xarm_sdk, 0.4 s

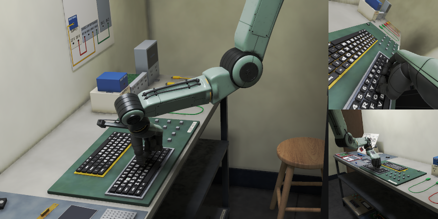R 460 198 29, 0 0 -100, 8 -100 0, 3, tips 22 40 129, 25 69 131, 8 54 76, -13 52 68. Camera -204 1417 782, 40 -83 -39, -91 -41 -7
arm.set_servo_cartesian([459.8, 198.1, 29.3, 179.9, 0.0, 4.7])
arm.set_gripper_position(19)
arm.move_thumb(22.4, 39.7, 129.2)
arm.move_index(24.6, 69.2, 131.0)
arm.move_middle(7.9, 53.6, 76.1)
arm.move_ring(-13.4, 51.8, 67.8)

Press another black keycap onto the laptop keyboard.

arm.set_servo_cartesian([460.7, 198.0, 21.2, 179.9, 0.0, 5.4])
arm.set_gripper_position(0)
arm.move_thumb(22.4, 41.7, 128.2)
arm.move_index(24.6, 67.2, 130.0)
arm.move_middle(7.9, 52.9, 76.6)
arm.move_ring(-13.4, 51.1, 68.1)
